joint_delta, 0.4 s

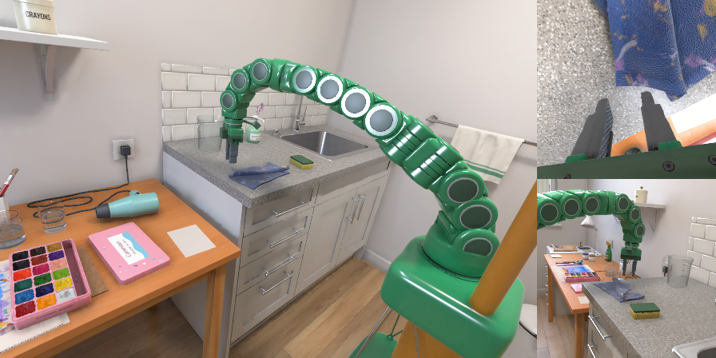R joints -33 20 10 6 -8 32 -54, 789 257 965, -4 1 -100, -93 35 4, 34. Camera 0 903 1340, 62 -68 -40, -69 -71 13

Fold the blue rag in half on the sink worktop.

R498494510514491489554500
